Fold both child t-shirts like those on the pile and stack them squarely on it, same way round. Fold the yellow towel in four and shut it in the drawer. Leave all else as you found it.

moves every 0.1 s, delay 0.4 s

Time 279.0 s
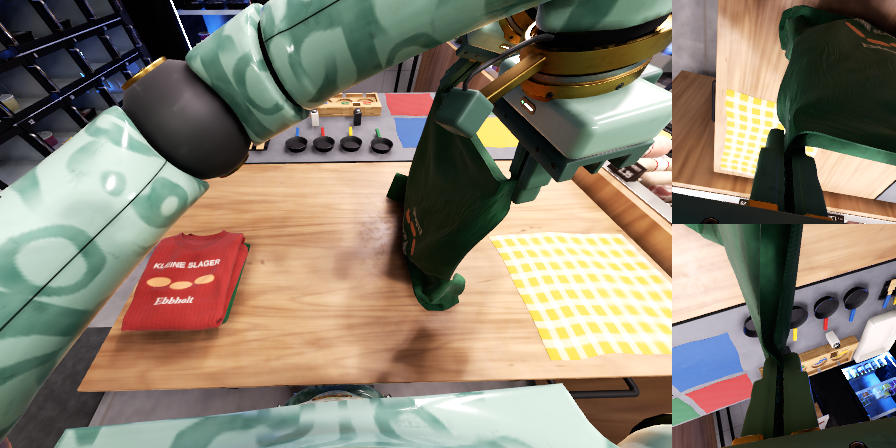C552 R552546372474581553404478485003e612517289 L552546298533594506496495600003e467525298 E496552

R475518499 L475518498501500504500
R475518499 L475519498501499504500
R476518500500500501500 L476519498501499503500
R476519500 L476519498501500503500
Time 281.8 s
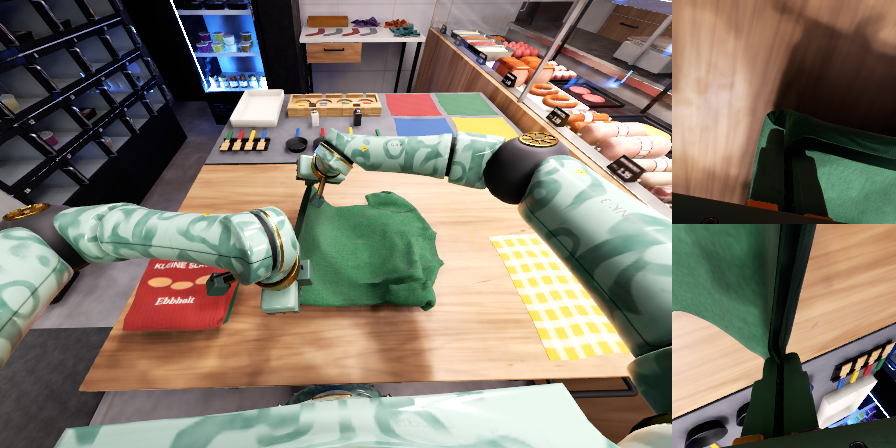C552 R479608372462578550407468480003e562550312 L479608295505599516494484599003e404563292 E496552

R480521500501499502500 L480521498501499501500
R484517500501500502500 L484517498501499501500
R489511500 L489512498500499501500
R495506500500499501500 L495506499
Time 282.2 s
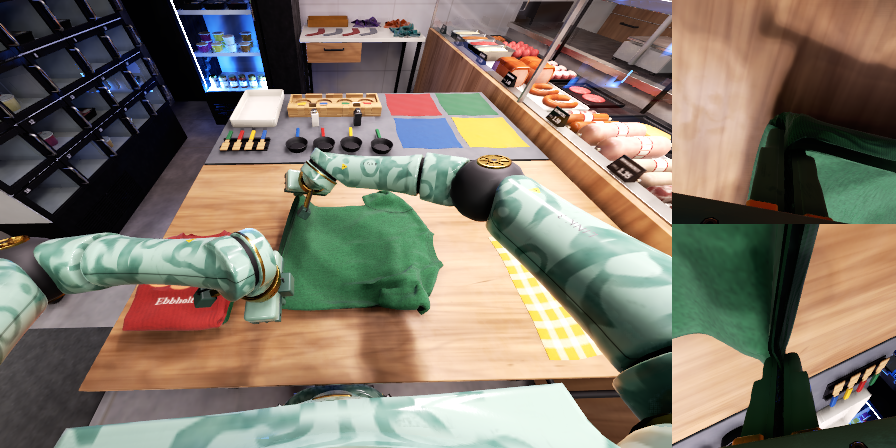C552 R469619372459577549409466478003e552557311 L469618294502599516493484598003e396569283 E496552

L499502500500499500500
hold
hold
hold
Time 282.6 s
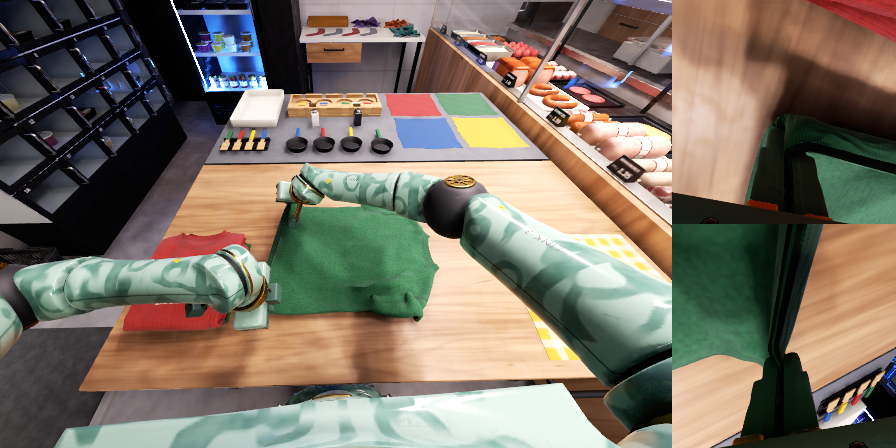C552 R462626372457576549410464476003e544563308 L462626294500599517492483598003e390573276 E496552

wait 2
R495502500501500500500 L495502500500498502500
R490505500501500501500 L489505500500497505500
R487506500 L486507501500497506500
R487506500501500501500 L487507501500496506500
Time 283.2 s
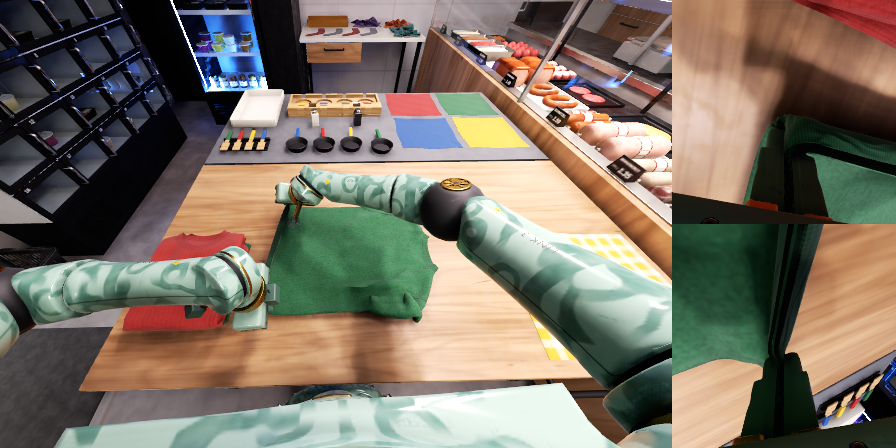C552 R461627372456576548410463476003e543563307 L461627294500599517491483598003e389573275 E496552

R487506500501499502500 L487506501500496505500
R488506499 L488506501501497505500
R493503499 L492504500501498504500
hold
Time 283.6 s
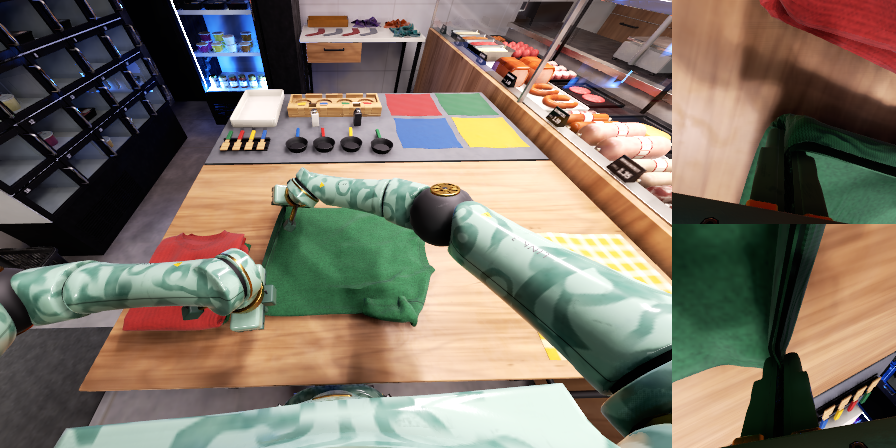C552 R457629372455575548411462476003e538565305 L457629294494598517489482598003e389573275 E496552

R500499501501500500500
hold
hold
hold
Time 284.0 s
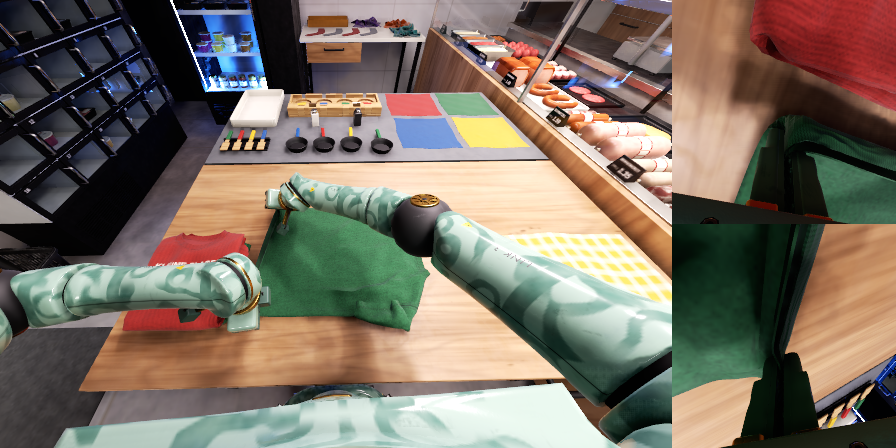C552 R453632371453574548412461475003e532567302 L453632295486597518486481597003e389573274 E496552

R500500499500500500525 L500499500500500500525
hold
R500496499500500501500 L500495499
R500490499 L500490499
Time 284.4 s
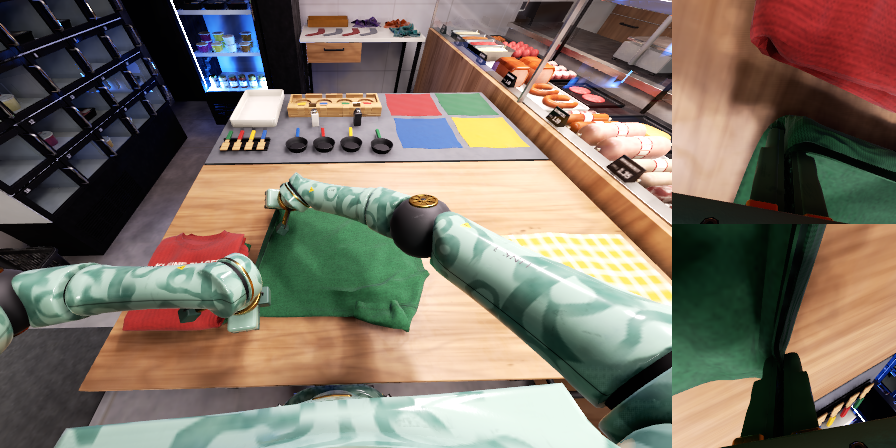C552 R452631372453574549412461474003e531567302 L452632295486597517486481597003e389573275 E496552

R501485499 L499485499
R501481499 L499481497499499500500e497492503
R501477499 L499478496e497489505
R501475499 L499476497500500500500
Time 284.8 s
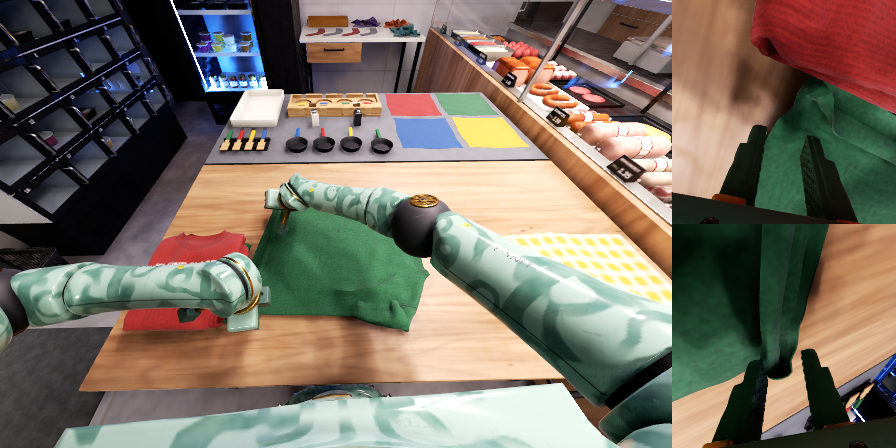C552 R452631371453574549412461474028e532567302 L452631295486597517486481597028e389572275 E496552

R502474500 L499475497
R501475499 L499475497
R501476499 L499476497
R501480499 L499480497
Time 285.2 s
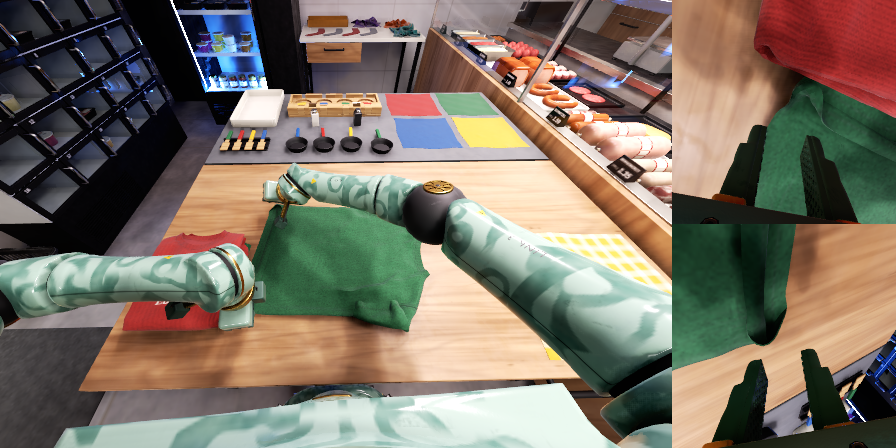C552 R453623371453574549412460474028e537562306 L452623294486598517486481597028e387568276 E496552

R501488500 L499488498
hold
hold
hold
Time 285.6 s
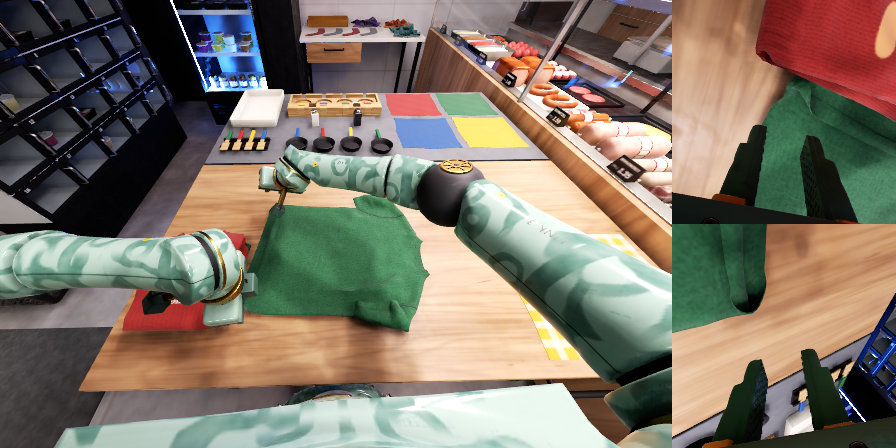C552 R453612371453574549412461475028e540555309 L451612292486598517486481597028e386560280 E496552

R500499499
R501499499499500500500
R506497497497503500500 L501501500
R513495494495506500503 L501502501499500499500
R521494491492509501500e520495505 L500502501499501499500
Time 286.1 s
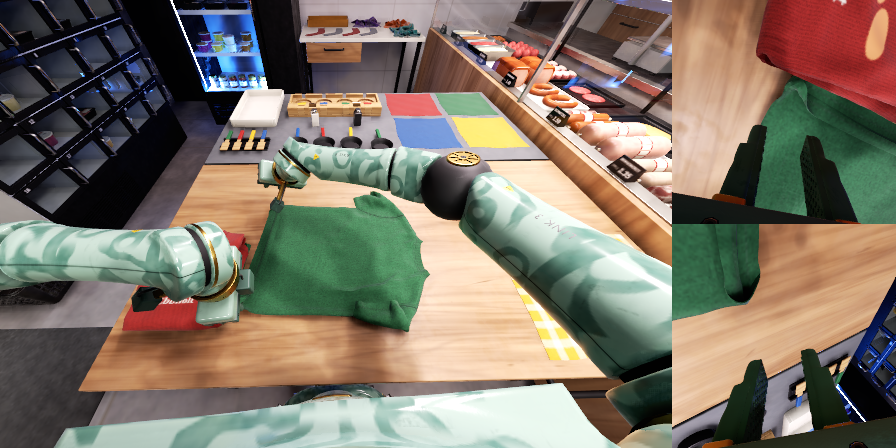C552 R454609371453574549412461474028e541554309 L451609292486598517486481597028e386557280 E496552

R526492489490512501500e524494505 L499502501499501499503
R527491487490513501500 L500503501499501499500
R527492485489513501503 L500503502498502499500
R526492484489513501500 L500503502
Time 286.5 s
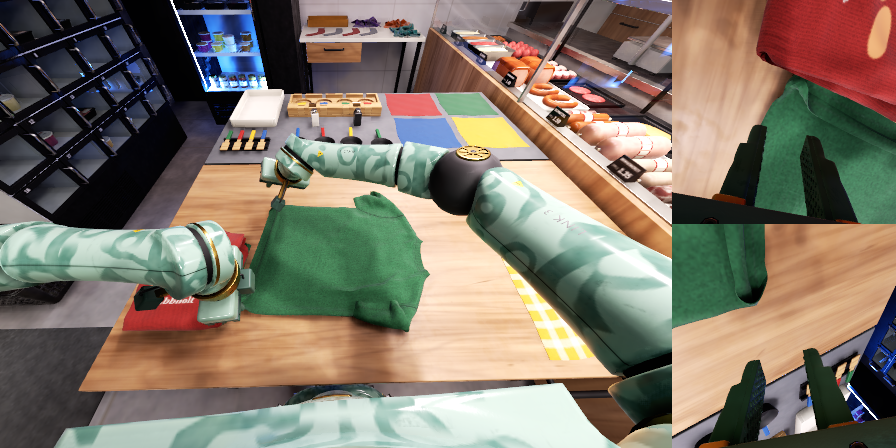C552 R458608369456576547410459482031e544552310 L451610292487598516486482597028e386558280 E496552

R525492484489512500500 L500503501499501499500
R525494483489512500500 L500503501499501499500
R525494483489513501503 L499503502498501499503
R525495482489513501500 L500503502498501499500
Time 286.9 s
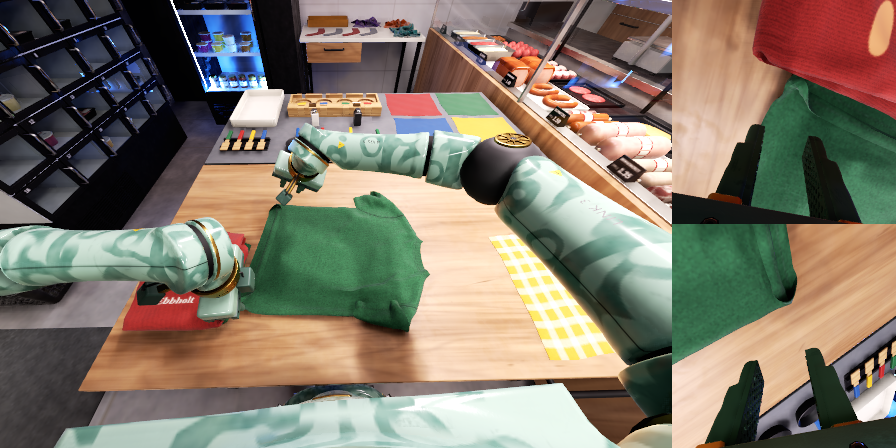C552 R470604364463583543410456507034e555549312 L451611293489598514488485598031e385559279 E496552

R525495481488513501500 L500503501499501499500
R524496480489513500500 L500503501499501499500
R523497479489513500504 L499503502499501499500
R523498479489512501500 L499503502499501499500
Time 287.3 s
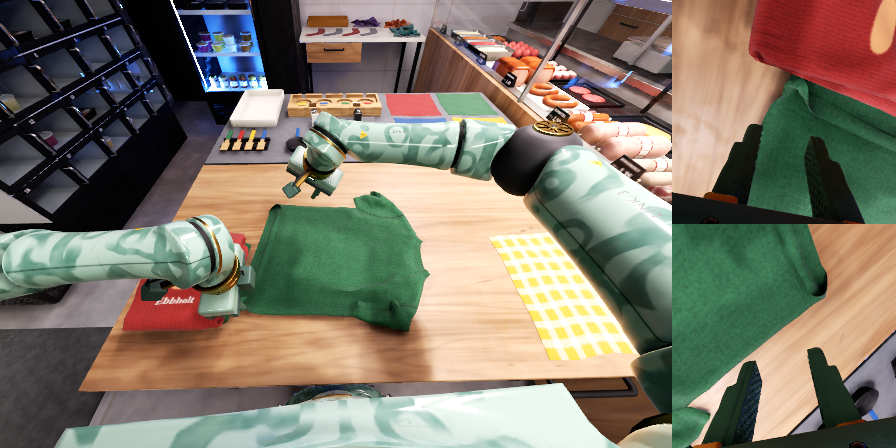C552 R481601356470588535415458531037e564545313 L451613294490599512489487599034e385561277 E496552

R523499479489513501500 L500503501498501499503
R523500478490514499500 L500503501498502499500
R523501478491514497500 L500503501499502498500
R522501477492514496500 L500503501499501498500
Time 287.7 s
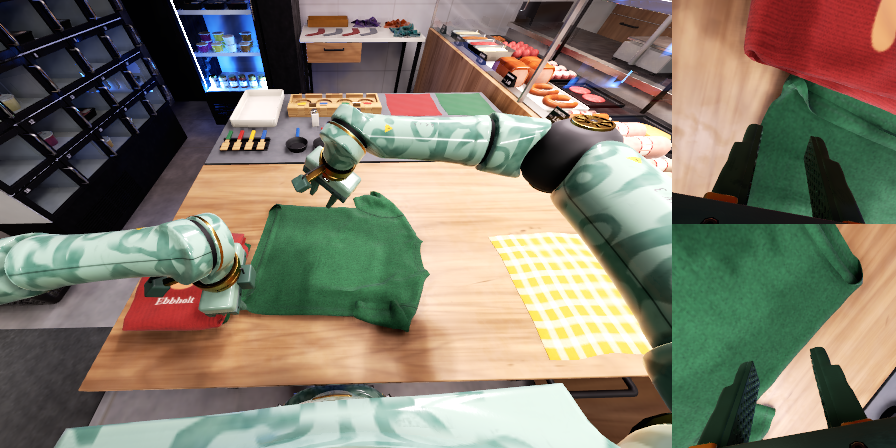C552 R491600348475593526423464553041e573543312 L451614295492599510491489599034e384562276 E496552

R522501476492514496503 L500503502499501499500
R523500475492514496500 L500503502499502499500
R522500473492515496505 L500503502498502499503
R521501472492515497500 L499503501498501499500
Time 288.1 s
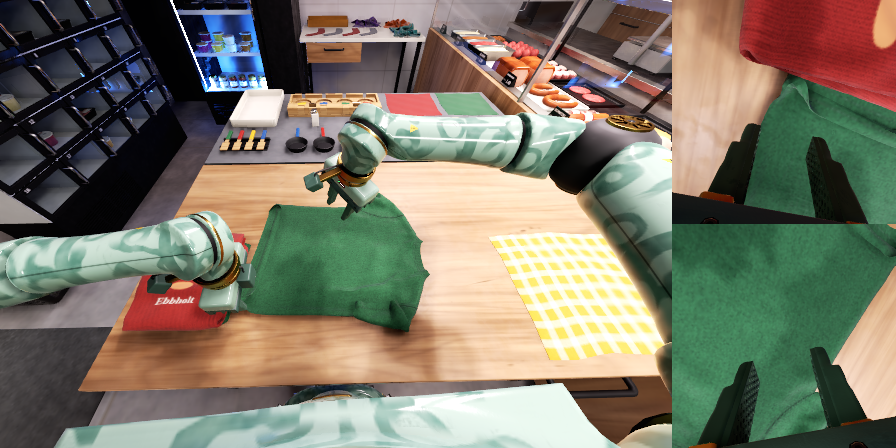C552 R502600338481597518436474573041e581542310 L451616295494600507493492599037e383563275 E496552

R521501472492514497500e514505494 L500503501499501499500
R521501471491514496500 L500503502499501499500
R520501470491514496500 L500503502499501499500
R519501469492514496500 L499503501499502498500
